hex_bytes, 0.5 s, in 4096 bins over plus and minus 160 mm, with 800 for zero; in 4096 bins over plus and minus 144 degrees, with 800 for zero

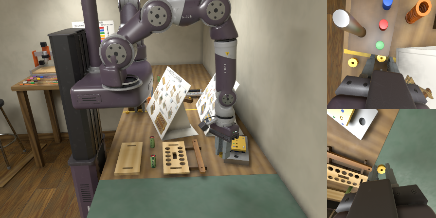R 198 518 803, 0 100 0, 59 0 -81, 24. L -168 612 1463, 0 95 30, 100 0 2, 38. Base. Camera 1488, -1 39 92, 100 3 0

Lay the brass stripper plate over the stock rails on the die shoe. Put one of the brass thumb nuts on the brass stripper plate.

800800800800800800DD680A7F7803804804809E9C800800800
